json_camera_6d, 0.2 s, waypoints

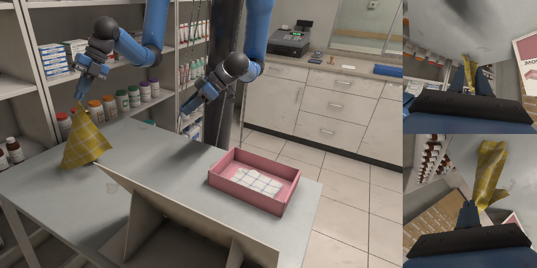R -382 -119 815, -40 91 5, 70 27 66, 1. L -51 -87 893, -73 60 31, 4 50 -87, 27. Base. Camera 1439, 4 -87 -50
{"right": {"position": [-0.382, -0.119, 0.815], "rotation": [-0.595, -0.301, 0.746, 0.696, 0.271, 0.665], "gripper": 0.001}, "left": {"position": [-0.051, -0.087, 0.893], "rotation": [0.678, 0.623, 0.390, 0.040, 0.499, -0.866], "gripper": 0.027}, "base": [0.000, 0.000, 0.000]}

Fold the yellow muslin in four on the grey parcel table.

{"right": {"position": [-0.371, -0.142, 0.808], "rotation": [-0.651, -0.287, 0.703, 0.624, 0.324, 0.711], "gripper": 0.000}, "left": {"position": [-0.051, -0.087, 0.893], "rotation": [0.681, 0.614, 0.399, 0.051, 0.503, -0.863], "gripper": 0.027}, "base": [0.000, 0.000, 0.000]}
